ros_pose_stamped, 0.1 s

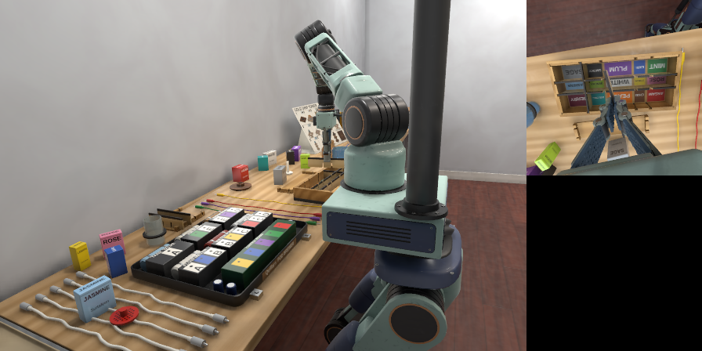R 314 -541 893, 0 -1 -100, -10 99 -1, 3. Base. Camera -122 798 1235, 46 -84 -28, -88 -46 -7
pose: {position: {x: 0.3141, y: -0.5407, z: 0.8931}, orientation: {x: -0.052, y: 0.999, z: -0.003, w: 0.000}}
gripper: {position: 0.0027}
base: {forward: 0.0000, left: 0.0000, turn_left: 0.000}

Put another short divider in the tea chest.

pose: {position: {x: 0.2955, y: -0.5635, z: 0.8755}, orientation: {x: 0.024, y: 1.000, z: -0.007, w: -0.001}}
gripper: {position: 0.0000}
base: {forward: 0.0000, left: -0.0001, turn_left: 0.000}
